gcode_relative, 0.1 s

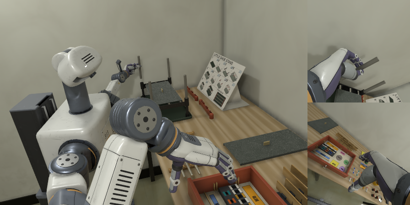R 410 -324 1184, 5 3 -100, 95 29 6, 96, tips 15 -12 123, 21 106 124, 4 106 125, -13 107 122, -28 104 102. L 120 967 1063, 86 51 0, 51 -86 0, 10, tips 14 -33 125, 24 -58 126, 6 -59 125, -10 -43 56, -22 -41 51. Base. Camera 379 -746 1572, -10 90 -42, 99 5 -11

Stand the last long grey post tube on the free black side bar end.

T2 G91 G1 X-0.2 Y0.4 Z-1.8 A0.0 B0.0 C0.0 S0.0
T2 M100 (thumb) 1.5 0.2 0.6
T2 M100 (middle) -0.1 1.6 -0.6
